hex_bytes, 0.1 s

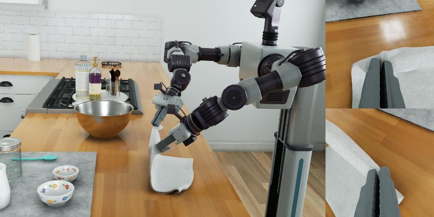R -11 461 1392, -43 66 -62, -82 1 57, 4. L 5 463 1180, -70 65 29, 38 0 93, 4. Camera 1510, 1 27 96, 100 -5 0

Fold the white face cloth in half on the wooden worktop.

800800800800800800F107FB80580C800800800FFF
